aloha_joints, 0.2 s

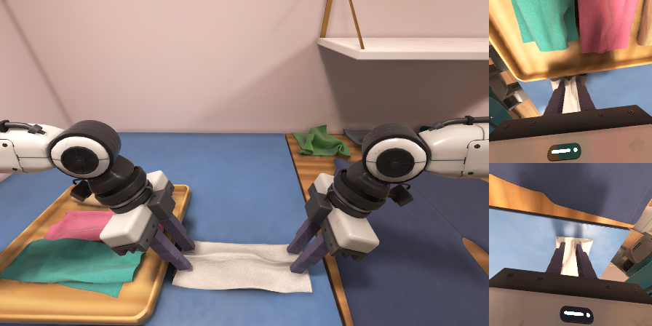R joints 115 37 -114 116 113 -58 -28, 381 -60 24, -4 31 -95, -99 -13 0, 27. L joints 119 59 -118 129 106 -62 -20, 357 159 24, 4 -31 -95, 99 12 0, 28. Torso joints 201. Base. Head 8 36. Camera 157 12 406, 80 11 -59, 14 -99 0
[2.073, 1.037, -2.052, 2.252, 1.851, -1.087, -0.350, 0.22, 2.004, 0.638, -1.990, 2.026, 1.974, -1.007, -0.481, 0.21, 0.201, 0.000, 0.000, 0.000, 0.138, 0.627]

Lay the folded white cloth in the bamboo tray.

[2.074, 1.036, -2.049, 2.247, 1.855, -1.089, -0.353, 0.25, 2.002, 0.636, -1.989, 2.021, 1.974, -1.008, -0.483, 0.25, 0.201, 0.000, 0.000, 0.000, 0.137, 0.627]
